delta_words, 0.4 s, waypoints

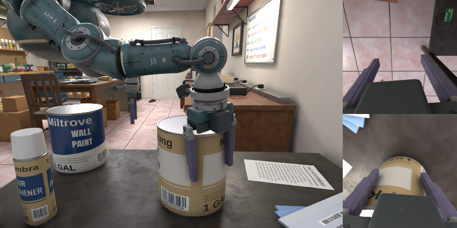R 83 210 403, 9 99 15, -88 15 -45, 80. L -186 260 997, 0 100 0, 2 0 -100, 80. Camera 1006, 0 23 97, 100 1 0

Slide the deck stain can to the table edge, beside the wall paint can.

R left 22 down 2 away 75 tipnear 2 ccw 7 tipleft 3 L left 1 away 3 tipaway 0
